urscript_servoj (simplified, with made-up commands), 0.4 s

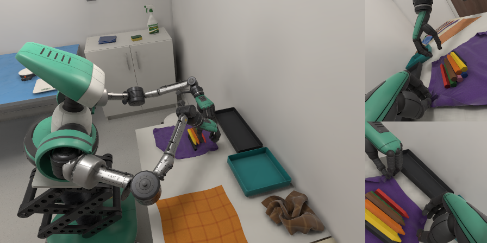R joints 96 36 -65 96 54 -82 45, 656 -95 62, -2 0 -100, 99 15 -2, 30, tips 15 24 125, 21 69 126, 4 69 125, -12 70 122, -28 71 109. L joints 83 20 -35 55 91 -77 -62, 706 73 23, 7 -34 -94, -20 92 -34, 0, tips 15 -45 122, 20 -56 126, 4 -53 124, -13 -49 122, -27 -52 109. Torso joints 87. Base. Camera 399 -846 802, 15 77 -63, 97 -24 -5
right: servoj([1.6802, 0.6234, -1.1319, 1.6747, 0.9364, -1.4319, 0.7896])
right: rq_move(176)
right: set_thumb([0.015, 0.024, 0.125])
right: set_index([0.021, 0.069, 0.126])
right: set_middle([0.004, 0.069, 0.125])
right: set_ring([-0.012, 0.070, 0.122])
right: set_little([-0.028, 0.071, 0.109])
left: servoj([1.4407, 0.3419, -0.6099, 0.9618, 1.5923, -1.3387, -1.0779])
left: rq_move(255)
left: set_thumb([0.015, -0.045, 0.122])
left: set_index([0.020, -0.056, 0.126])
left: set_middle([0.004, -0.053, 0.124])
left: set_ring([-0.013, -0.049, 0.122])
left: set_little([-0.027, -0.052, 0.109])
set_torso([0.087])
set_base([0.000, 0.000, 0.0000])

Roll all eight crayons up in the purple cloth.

right: servoj([1.6825, 0.5853, -1.1432, 1.5908, 0.9235, -1.4509, 0.8083])
right: rq_move(197)
right: set_thumb([0.015, 0.029, 0.123])
right: set_index([0.021, 0.065, 0.124])
right: set_middle([0.004, 0.067, 0.124])
right: set_ring([-0.012, 0.065, 0.122])
right: set_little([-0.028, 0.068, 0.109])
left: set_thumb([0.019, -0.064, 0.112])
left: set_index([0.020, -0.040, 0.119])
left: set_middle([0.004, -0.048, 0.121])
set_base([0.000, 0.000, -0.0001])
